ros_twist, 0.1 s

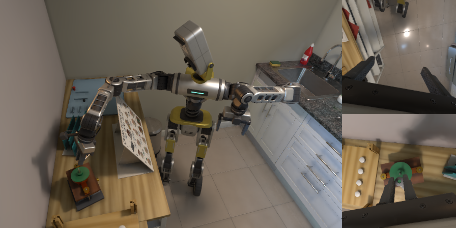R 598 -475 238, 26 -27 -93, -73 -69 0, 20. L 365 171 343, 0 0 -100, 0 100 0, 110. Base. Camera 1125 -59 1047, -75 -6 -66, -15 99 8

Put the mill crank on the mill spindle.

right_twist: {linear: {x: 0.002, y: 0.002, z: -0.029}, angular: {x: 0.00, y: 0.00, z: 0.00}}
right_gripper: {position: 0.000}
left_twist: {linear: {x: 0.000, y: 0.000, z: 0.000}, angular: {x: 0.00, y: 0.00, z: 0.00}}
left_gripper: {position: 0.110}
cmd_vel: {linear: {x: 0.000, y: 0.000}, angular: {z: 0.00}}
